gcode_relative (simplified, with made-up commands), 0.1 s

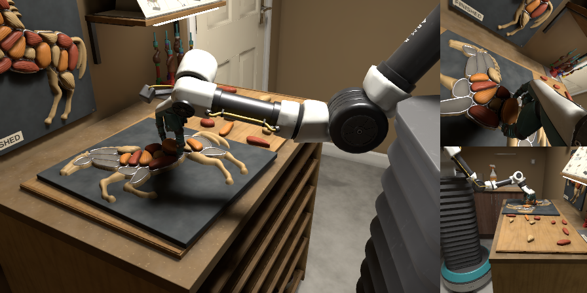R 563 -310 63, 0 0 -100, 70 -71 0, 40, tips 15 9 124, 15 83 125, 6 45 63, -10 43 56, -22 41 51. Base. Camera 325 439 471, 14 -87 -47, -99 -15 -1

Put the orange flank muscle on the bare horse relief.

G91 G1 X0.1 Y0.0 Z-1.9 A0.0 B0.0 C0.0 S24.9
